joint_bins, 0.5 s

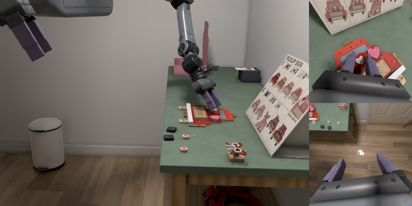R joints 44 111 -45 133 -54 16 -99, 353 -400 361, 32 30 -90, 70 -71 1, 94. L joints 55 73 -116 107 12 -26 -97, 426 376 49, 64 -11 -76, -17 -99 0, 32. Torso joints 689. Camera 953 -817 456, -55 78 -30, 82 58 0

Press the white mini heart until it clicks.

128 128 128 128 128 128 128 255 128 128 128 129 128 128 128 24 128
